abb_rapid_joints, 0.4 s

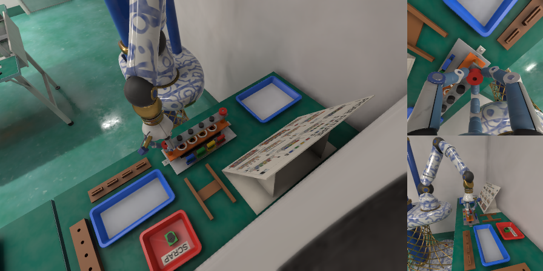R joints -19 24 -52 123 27 45 122, 392 -157 121, 0 0 -100, -99 -15 0, 26, tips 0 -21 146, 18 11 146, -17 10 146. Torso joints 518. Base. Camera 746 -204 678, -46 26 -85, 57 82 -5
MoveAbsJ [-19.0,23.8,-51.8,122.9,26.6,45.3,121.7], vmax, fine, tool0;
g_MoveTo 25.9;
Set_thumb [0.0,-21.3,145.9];
Set_index [18.5,10.5,145.7];
Set_middle [-17.4,10.2,146.1];
Set_torso [518.3];
Set_base [0.0,0.0,0.0];

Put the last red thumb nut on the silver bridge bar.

MoveAbsJ [-14.2,21.4,-45.5,123.1,22.0,43.9,99.6], vmax, fine, tool0;
g_MoveTo 31.9;
Set_thumb [0.0,-23.9,146.1];
Set_index [21.6,12.6,146.0];
Set_middle [-20.0,11.6,146.3];
